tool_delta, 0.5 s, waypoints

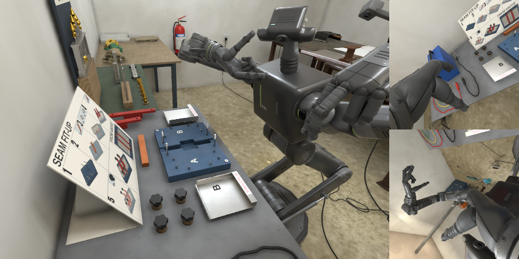R 179 155 627, 72 -50 -49, 32 86 -40, 96, tips 15 -12 123, 23 106 124, 6 106 125, -10 40 66, -21 39 60. L 252 193 318, 0 100 0, 95 0 32, 96, tips 15 12 123, 23 -106 124, 6 -106 125, -10 -40 66, -22 -39 60. Base. Camera 1353, 1 55 84, 100 -2 0

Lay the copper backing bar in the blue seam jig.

R602407404573587550500t500500500i500500500r500500500l501500500 L500500500t500500500i500500500m500500500r500500500l500500500 B500500500
